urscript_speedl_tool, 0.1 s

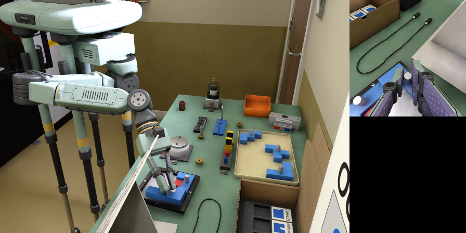R -25 526 617, 33 66 -68, -90 0 -44, 12. Base. Camera 596, -1 46 89, 100 1 0

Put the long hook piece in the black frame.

speedl(in_tool([-0.017, 0.000, 0.016, 0.00, 0.00, 0.00]), a=5)
rq_move(255)
set_base([0.000, 0.000, 0.00])
